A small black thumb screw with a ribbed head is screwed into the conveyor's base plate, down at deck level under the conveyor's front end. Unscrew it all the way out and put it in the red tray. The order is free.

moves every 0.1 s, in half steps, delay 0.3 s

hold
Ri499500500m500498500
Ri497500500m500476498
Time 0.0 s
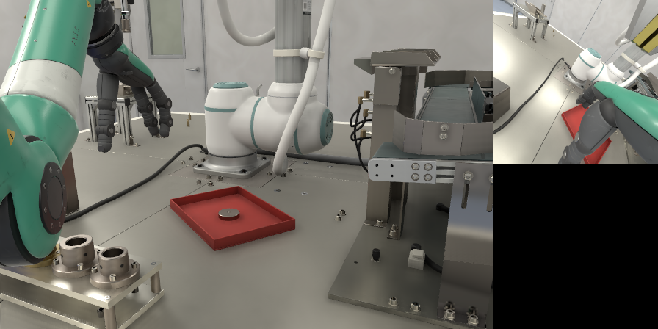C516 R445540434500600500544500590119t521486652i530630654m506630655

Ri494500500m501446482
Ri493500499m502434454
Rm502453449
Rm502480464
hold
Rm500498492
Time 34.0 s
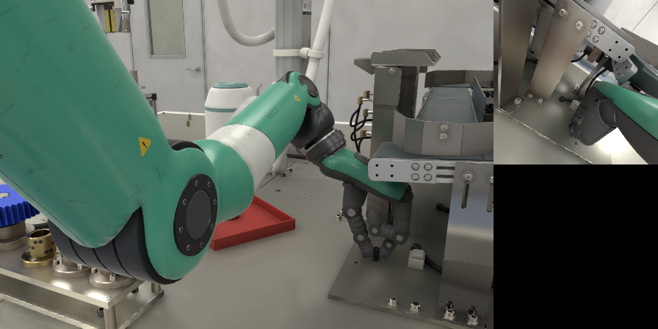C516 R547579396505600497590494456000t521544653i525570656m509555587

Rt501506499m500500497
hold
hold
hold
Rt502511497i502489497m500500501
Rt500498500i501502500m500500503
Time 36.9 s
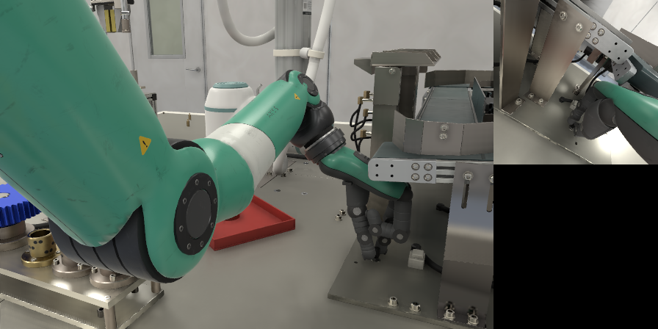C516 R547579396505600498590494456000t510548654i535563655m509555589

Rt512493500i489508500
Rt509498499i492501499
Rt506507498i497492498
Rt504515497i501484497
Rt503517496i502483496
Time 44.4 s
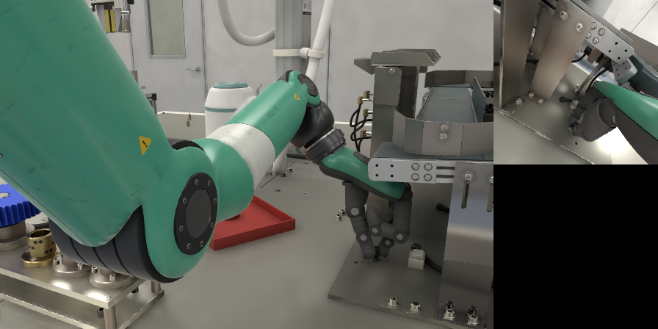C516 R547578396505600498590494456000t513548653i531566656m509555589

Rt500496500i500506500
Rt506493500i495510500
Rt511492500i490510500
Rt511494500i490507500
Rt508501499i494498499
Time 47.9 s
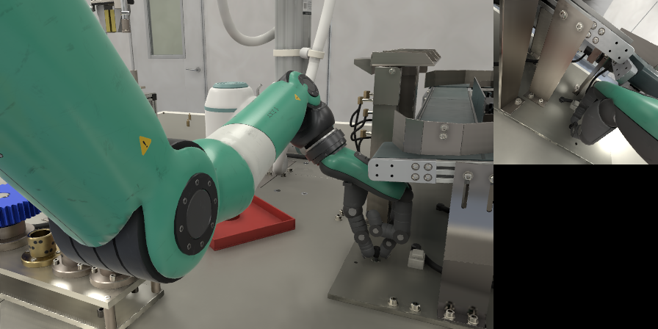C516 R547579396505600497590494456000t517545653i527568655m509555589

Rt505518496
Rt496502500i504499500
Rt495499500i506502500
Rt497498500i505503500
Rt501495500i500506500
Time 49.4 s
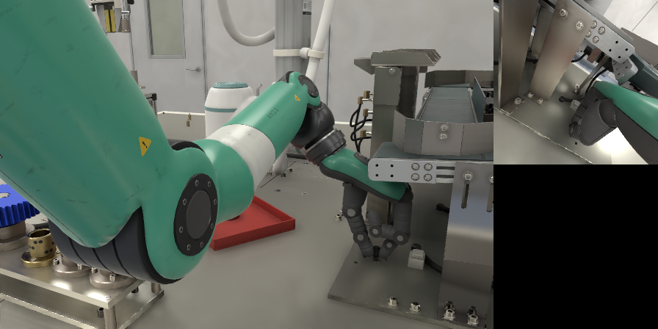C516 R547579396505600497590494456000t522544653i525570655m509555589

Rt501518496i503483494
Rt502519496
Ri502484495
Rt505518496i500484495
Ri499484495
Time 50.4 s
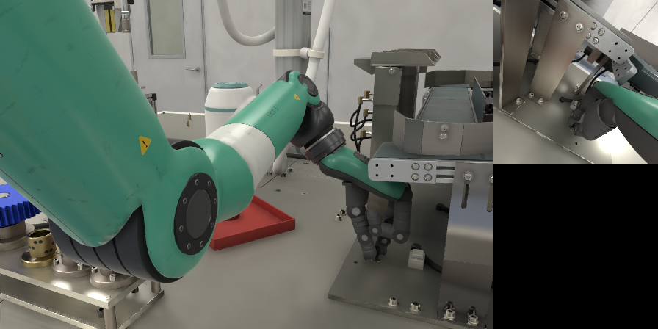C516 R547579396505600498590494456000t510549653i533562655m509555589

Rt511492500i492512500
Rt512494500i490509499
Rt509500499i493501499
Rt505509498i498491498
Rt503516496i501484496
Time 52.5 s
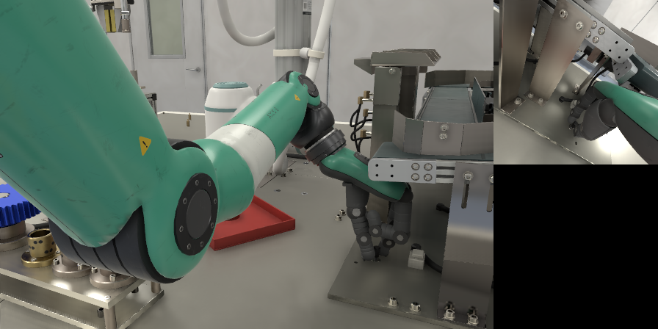C516 R547579396505600497590494456000t510547654i535566656m509555589

Rt510497499i491502499
Rt506505498i496494498
Rt503514497i500486497
Rt502518496i502483496
Rt499516496i503483495
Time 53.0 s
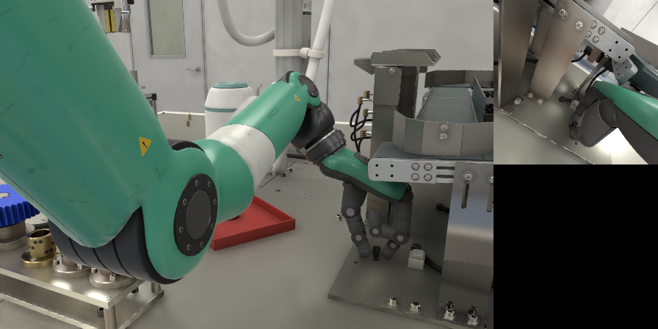C516 R547579396505600497590494456004t520540653i526574655m509555589

hold
Rt499516495
hold
Rt500517495i503483494
Ri504483494
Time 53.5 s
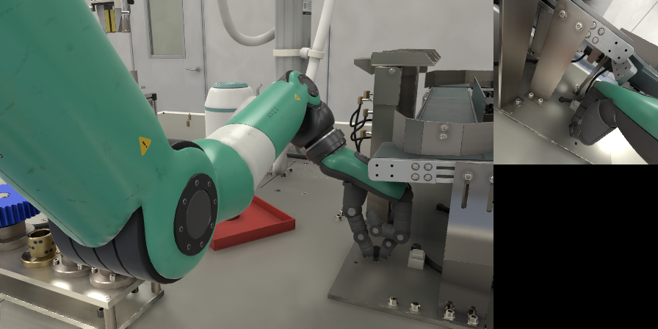C516 R547579396505600497590494456000t521544653i525569655m509555589

Rt500518495
hold
Ri500483494
Rt495500500i502500500
Rt493497500i503504500
Rt494497500
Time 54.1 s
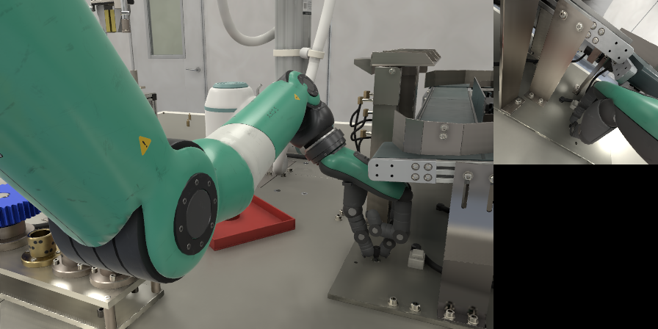C516 R547579396505600498590494456000t520545653i529568656m509555589

Rt499497500i500504500
Rt504496500i496504500
Rt507497500i493503500
Rt507497500i493502500
Rt505503499i496496499
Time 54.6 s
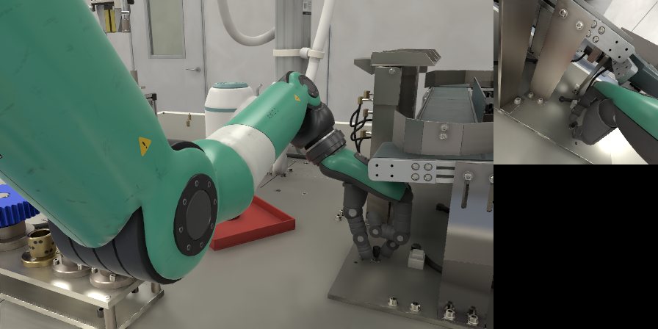C516 R547579396505600497590494456000t513542653i532571655m509555589

Rt504512497i500488497
Rt503518496i502483496
Rt499517496i503483495
hold
hold
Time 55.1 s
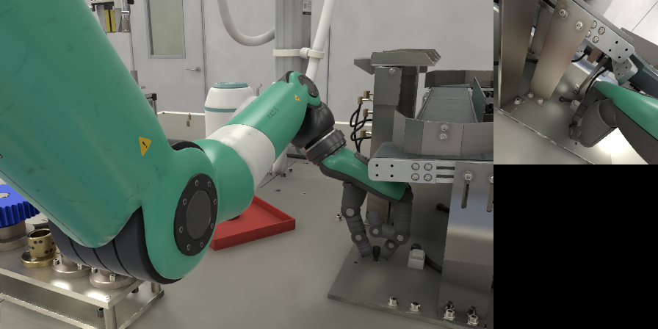C516 R547579396505600497590494456000t522543653i524571655m509555589

Ri503484494
Rt500516495
Ri503483494
hold
Rt500517495
hold
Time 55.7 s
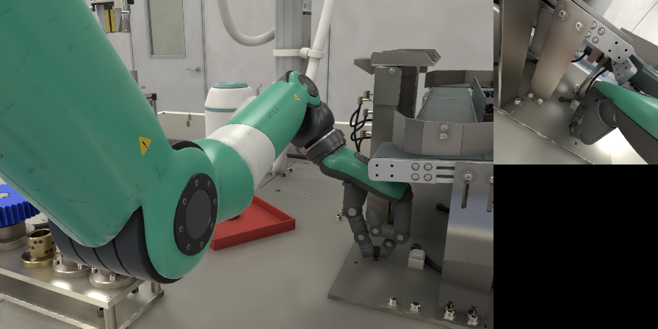C516 R547579396505600497590494456000t521544653i526569655m509555589

Rt498500500i501500500
Rt497497500i501503500
Rt497496500i502504500
Rt499497500i501504500
Rt501497500i499503500
Rt503498500i497502500
Rt504499500i496501500
Rt503502499i497498499
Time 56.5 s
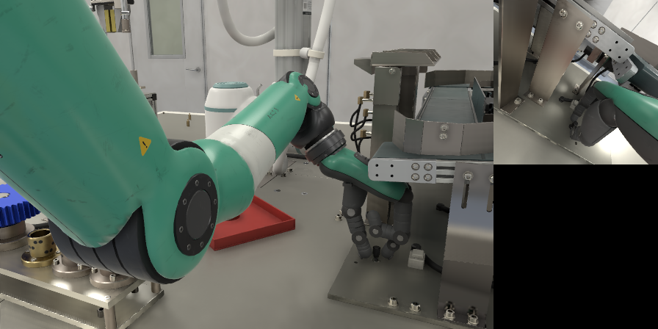C516 R547579396505600497590494456003t518540654i529574656m509555589

Rt502509498i499491498
Rt502516496i501484496
Rt502517496i502483496
Rt499516496i503483495
hold
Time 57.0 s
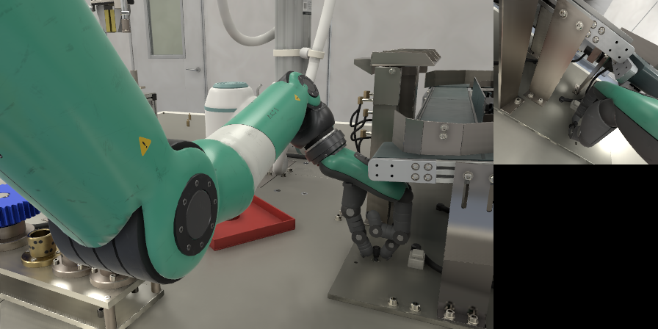C516 R547579396505600497590494456000t522543653i524571655m509555589

hold
hold
Rt500516495
hold
hold
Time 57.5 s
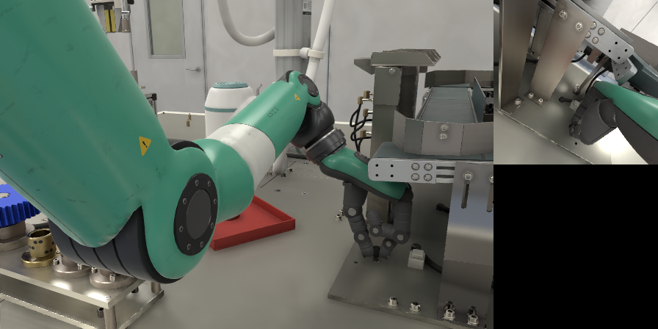C516 R547579396505600497590494456000t521544653i525569656m509555589

hold
hold
Rt503511496i502489496
Rt500502499i501499499
Rt499495500i501505500
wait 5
Rt501500500i499501500m500500502
Ri497502499m500500504
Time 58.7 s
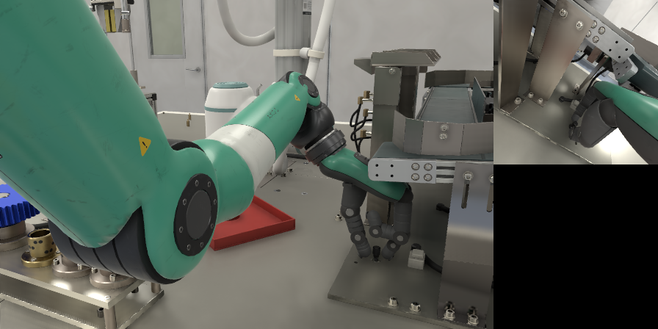C516 R547579396505600497590494456005t520539653i526574656m509555589

Ri498502499
Rt501506500i500494500
Ri500496500
Rt500505500i500495500
Rt500499500i500496500
Rt500505498i501494498m500500499
Rt501511496i502489496m500499496
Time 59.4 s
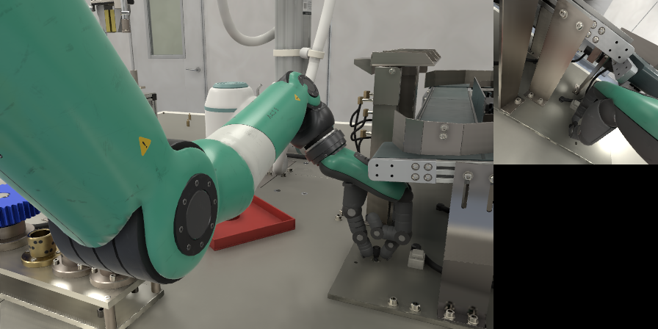C516 R547579396505600497590494456000t521543654i524572655m509555593

Rt501514496i502488496
Rt501510497i501491497m500500496
R500496500m500500496
R500494500m500500496
R500492500t502511497i502490497m500500496
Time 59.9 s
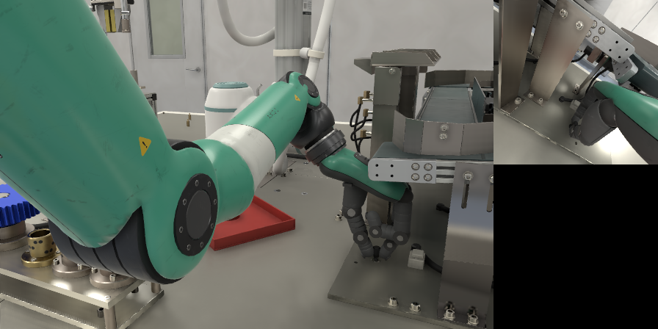C516 R547579396505600497590494456000t521544653i524570655m509554589

Rt502512497i502489496m500500496
Rt501513496i502487495m500500496
Rm500500496
Rm500501497
R491500503t502513496
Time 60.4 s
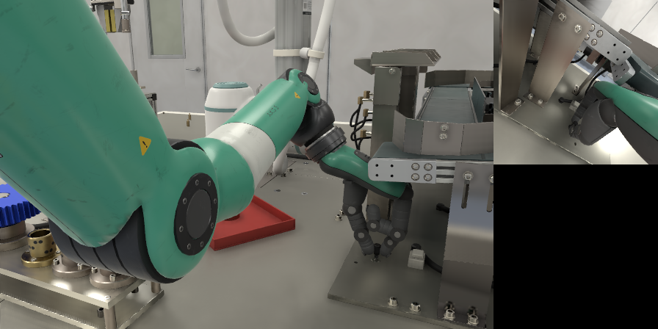C516 R547578396505600498590494456000t521544653i525570655m509554583

R476496512
R460492525500494500500
R444486537500486500500
R435482545500478503500
R437480552500470503500
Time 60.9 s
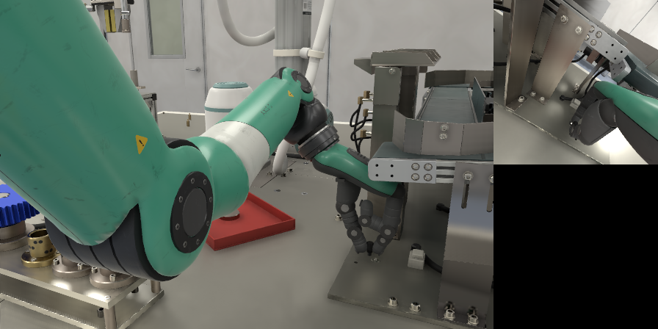C516 R544577398505600498590494457000t521545653i524570655m509555579

R438480557500464500500
R435480559501464501500
R431484564501468501500
R428488569501472501500
R426498568501478501500
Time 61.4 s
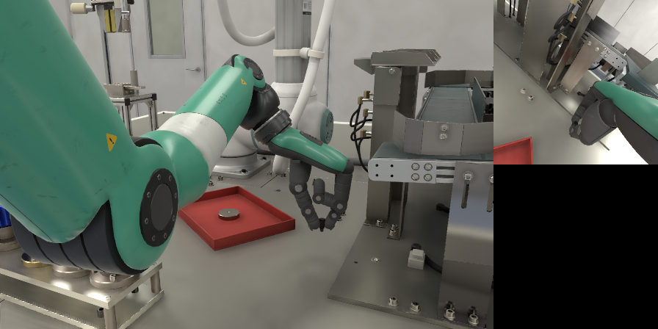C516 R526572411505600498598495482000t521545653i524570655m509555579

R432510562501484501500
R447522551501488501500
R464532535501494501500
R480536519500496500500
R490528510
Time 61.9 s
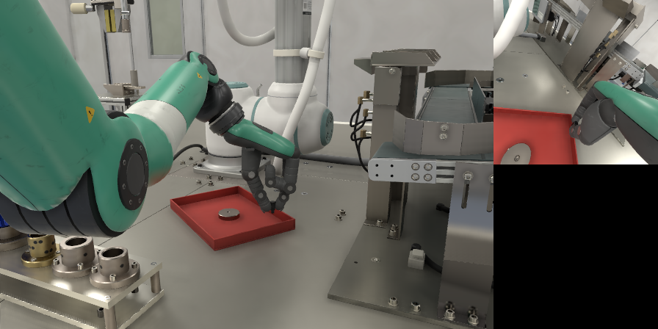C516 R507572429505600500600495504000t521545653i524570655m509555579

R497518503
R500512500
R501506499
hold
R500500500
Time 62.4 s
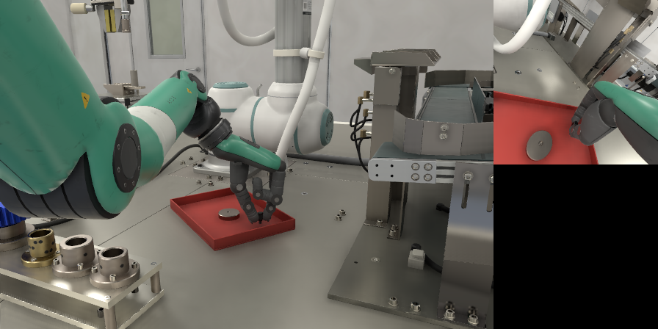C516 R503579433505600500600495506000t521545653i524570655m509555579

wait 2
Rt502508498i501493498
Rt500501500i500499500
Rt500499500i500501500
Rt500498500i500501500
Rt500498500i500502500
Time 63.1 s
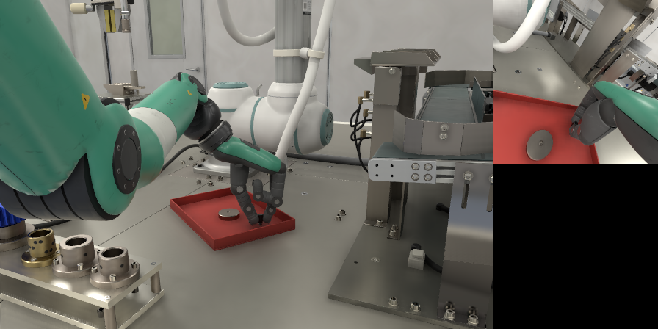C516 R503580433505600500600495506000t521544653i524570655m509555579

Rt500498500i499502500
Rt501493500i499508500m500499503
Rt501492500i499509500m500500505
Rm500500505
Rm500500509
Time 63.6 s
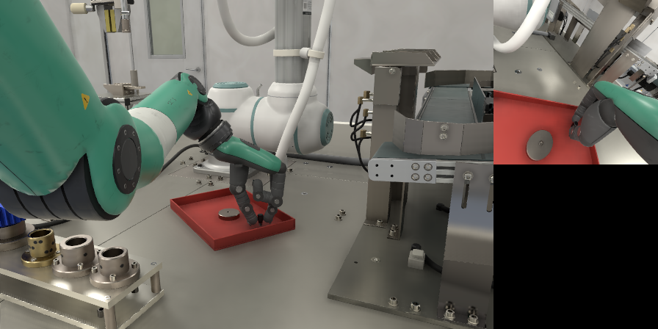C516 R503580433505600500600495506003t521541653i524573655m509555579

Ri500502500
Rm500500506
R500494500
R500480500m500500502
R501464499
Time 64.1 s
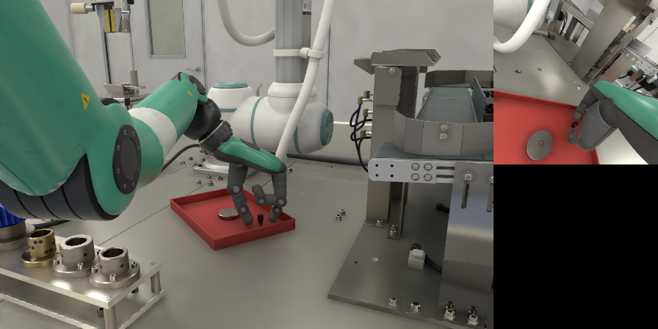C516 R503580433505600500600495506014t521534653i523582655m509554590

R507450496
R520444489
R537448481
R546462478500500500500
R540478481
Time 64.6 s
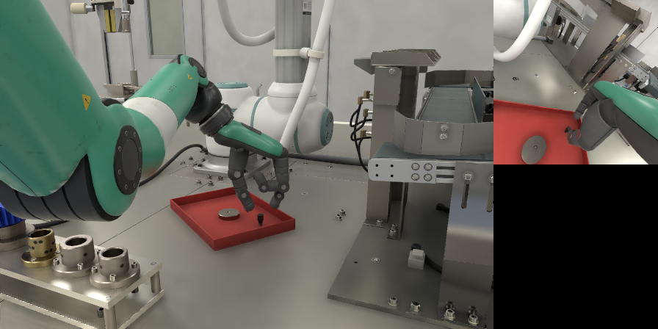C516 R504571433505600500600495506015t521533653i523583655m509554593

R527488488
R513496493
hold
R500500500
hold
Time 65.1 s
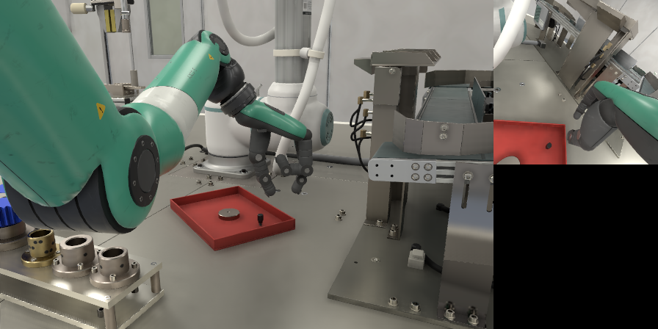C516 R514563428505600500600495507015t521533653i523583655m509554593

hold
hold
hold
hold
hold
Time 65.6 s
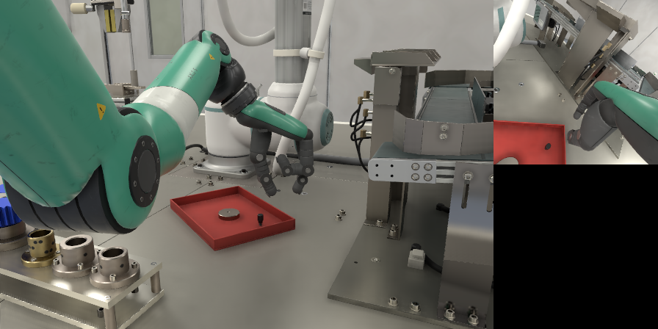C516 R514563428505600500600495506015t521533653i523583655m509554593

hold
hold
hold
hold
hold
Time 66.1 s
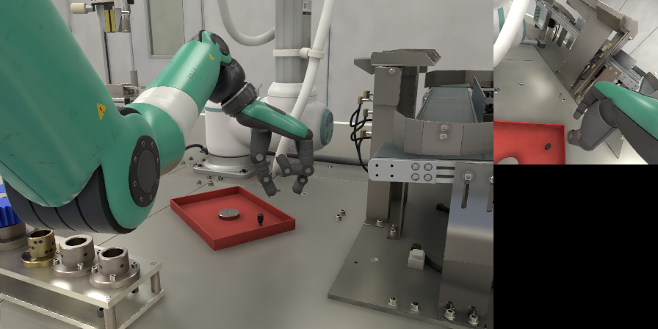C516 R514563428505600500600495506015t521533653i523583655m509554593

done
